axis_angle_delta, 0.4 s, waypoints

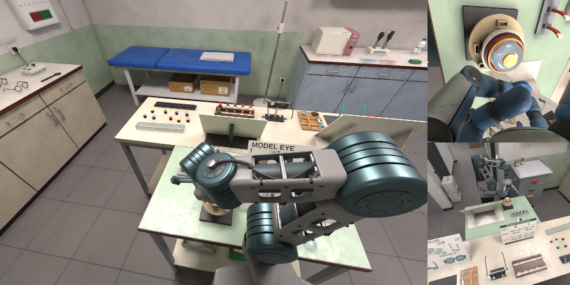R 340 227 191, 32 -6 -94, 72 -63 29, 33, tips 0 14 140, 126 0 136, 0 65 158, 24 0 99. Base. Camera 20 178 733, 71 12 -69, 17 -99 0

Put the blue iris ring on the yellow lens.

position: -0.3 0.4 -0.8; rotation: 0.31 0.60 0.74 1.3; gripper: 1.8; thumb: 0.0 0.3 -0.2; index: 0.0 0.0 0.0; middle: 0.0 -1.0 0.0; ring: 0.0 0.0 0.0
base: 0.0 0.0 0.0
